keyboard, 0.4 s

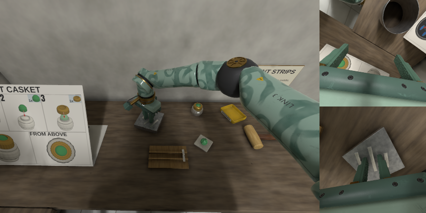R -51 497 418, 0 100 0, -77 0 64, 23. L -427 329 42, 0 100 1, -95 0 -31, 110. Base. Head -15 45. Camera 532, 0 71 71, 100 0 0

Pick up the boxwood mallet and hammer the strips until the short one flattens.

R> d4 r11 s1 z27
